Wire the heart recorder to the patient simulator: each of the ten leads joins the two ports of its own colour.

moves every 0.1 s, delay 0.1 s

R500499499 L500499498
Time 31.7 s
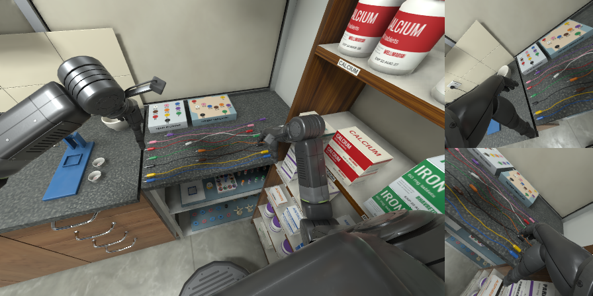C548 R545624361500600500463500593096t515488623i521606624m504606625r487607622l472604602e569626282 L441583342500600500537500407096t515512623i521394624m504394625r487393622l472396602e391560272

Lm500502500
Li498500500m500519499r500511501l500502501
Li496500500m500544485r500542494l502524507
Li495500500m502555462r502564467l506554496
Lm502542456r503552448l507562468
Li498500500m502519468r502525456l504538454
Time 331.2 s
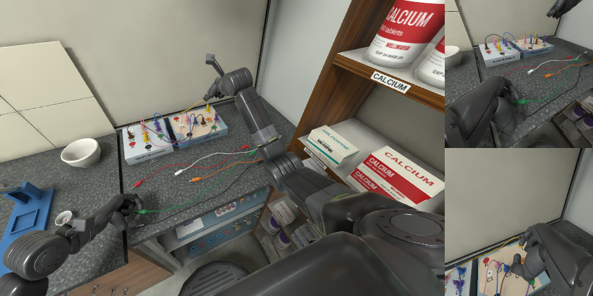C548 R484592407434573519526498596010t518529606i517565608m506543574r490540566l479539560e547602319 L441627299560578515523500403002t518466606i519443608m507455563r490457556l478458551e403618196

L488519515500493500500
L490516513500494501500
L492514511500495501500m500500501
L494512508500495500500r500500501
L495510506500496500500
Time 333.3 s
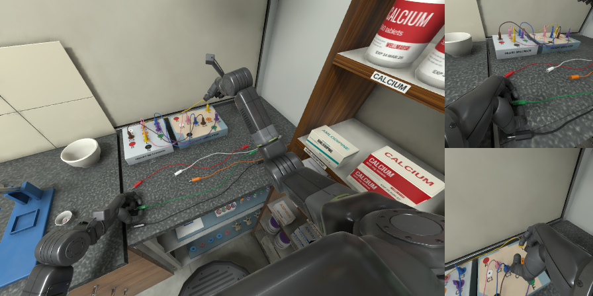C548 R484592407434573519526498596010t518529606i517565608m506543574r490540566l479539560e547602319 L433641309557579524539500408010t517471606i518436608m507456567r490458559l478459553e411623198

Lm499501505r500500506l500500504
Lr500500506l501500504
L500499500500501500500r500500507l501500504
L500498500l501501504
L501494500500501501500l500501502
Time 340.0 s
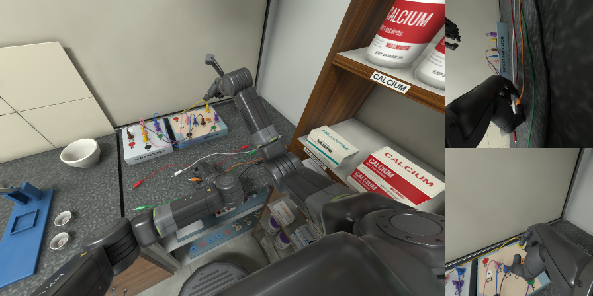C548 R484592406434573520526497596011t518529606i517566608m506543574r490540566l479539560e546602318 L473640336426567507497507400002t517466606i519443608m507457566r490460559l479460553e438607272

R486507478516500499500 L487485493t500498498i500504498m500499498l500499499
R485511474519501501500 L483484491500499499500r500499499l500499499
R487512472520501502500 L481485490500498498500r500498499
R492516470519502502500e509531461 L479489488501497497500m500499500
R496519468519502502500e515528460 L477492488501497496500
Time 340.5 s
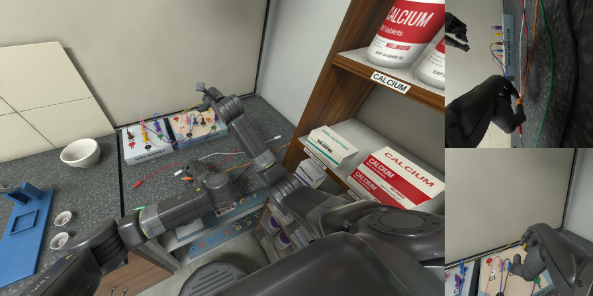C548 R478597397436565540527470592011t518528606i517566608m506543574r490540566l479539560e548615305 L466634333427568507498507400002t518466606i518443608m506456563r490459557l478459551e431607271

R504524464518503501500e518527454 L476496487501497496500
R513528461516504498500e519525448 L477497487500496495500
R521528461512505493500e519520449 L477498487500496495500e478501488
R527524465507507489500e517513456 L477498487501496495500e478500488
R528519473502509486500e514508468 L476498487501496495500
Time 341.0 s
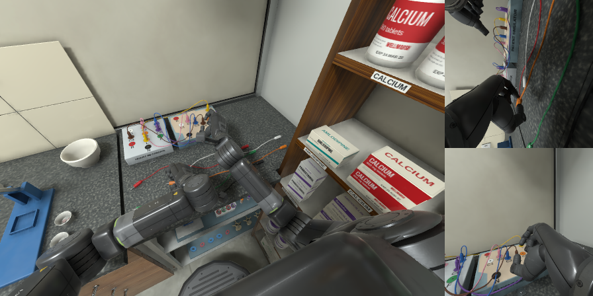C548 R483609380440552561530445578011t518528606i517566608m506543574r490540566l479539560e557628281 L455632327433574503504508400003t518466606i518443608m506455563r490458556l478459551e419608265

R526515478499509484500 L476498487501495495500
R522510483497509483500 L476498488500496495500
R520508486496509483500 L476499488500496495500
R518506489495509483500 L476499488501496494500
R516506490494508483500 L476498487501496494500
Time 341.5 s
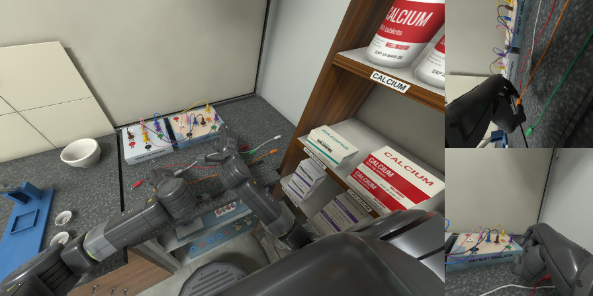C548 R496617369466566567526438574011t518528606i518566608m506543574r490540566l479539560e562630270 L443632321439580499512509401003t517466606i518443608m506455563r490458556l478459551e408608257

R515505491493508483500 L476498487501496495500
R515505492493507483500e497499506 L476498488501496495500
R514504493493507484500e501497512 L477498488500496495500
R514504494492506484500e500497514 L477499488500496495500
R514504495491506484500e496498512 L477499488501496495500
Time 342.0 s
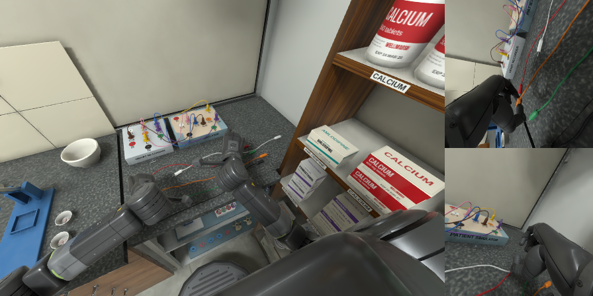C548 R506621364497579561517440578011t518528606i518566608m506543574r490540566l479539560e562630272 L431631315448585497520509402003t517466606i518443608m506455563r490458556l478459551e399608247

R514504495491505484500 L477498488501496495500
R514504496491505484500 L479498488500496495500e483492481
R513504497490504484500 L482498490500497496500
R513504498490504484500 L486499493501498497500
R513504498489503484500 L490500495500498498500
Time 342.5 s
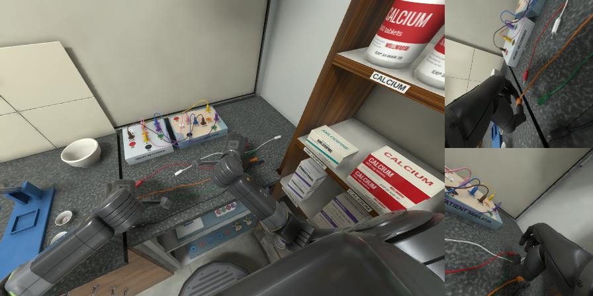C548 R514623362525584547509449586011t518528606i518566608m506543574r490540566l479539560e559629278 L421631309456590494527507404003t518466606i518443608m506455563r490458556l478459551e390605237

R514505498489503485500 L495499497500499499500
R514505499488502485500
R514506499488502485500e493498508
R513506500488501486500e493498507
R513508500488501486500
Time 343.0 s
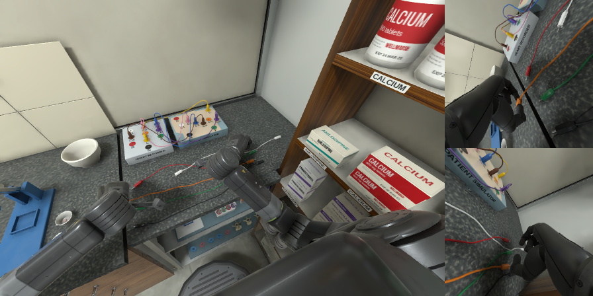C548 R522626360550582529501466594011t518528606i518566608m506543574r490540566l479539560e556628283 L418631307458590494529507405003t517466606i518443608m506455563r490458556l478459551e388604234

R513508500488501486500
R513510500488500486500
R512511501488500487500
R509514500491500490500
R505514499495500493500
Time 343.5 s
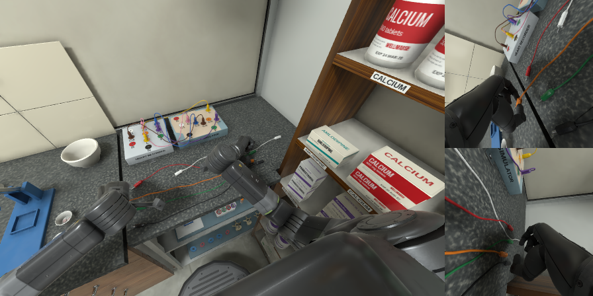C548 R529631360569571511496488599011t518528606i518566608m506543574r490540566l479539560e556626287 L418631307458590494529507404003t517466606i518443608m506455563r490458556l478459551e389604234

R503511498
hold
hold
hold
hold
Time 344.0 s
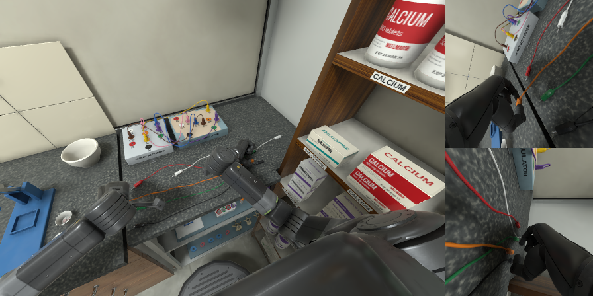C548 R531635359574567508496493600011t518528606i518566608m506543574r490540566l479539560e556626286 L418631307458590494529507404003t517466606i518443608m506455563r490458556l478459551e389604234

hold
R500499501 L500500500i501503499
hold
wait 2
R503506499500501500500i500499500
R505513498
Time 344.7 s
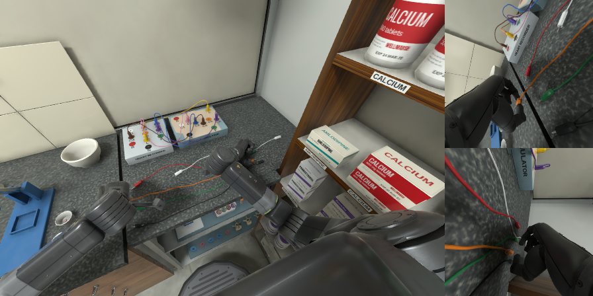C548 R531635360574567508496493600011t518528606i518566608m506543574r490540566l479539560e556626286 L418631308458590494529507404002t518466606i519443608m506455563r490458556l478459551e389604234

R504516498500501499500
R502513499t500503500i500497500
R501507499t500502499i500498499r500500499
R501502498t501505498i501496498m500500498r500500497l500501498
R501501497t502507498i501494497m500500497l501500497
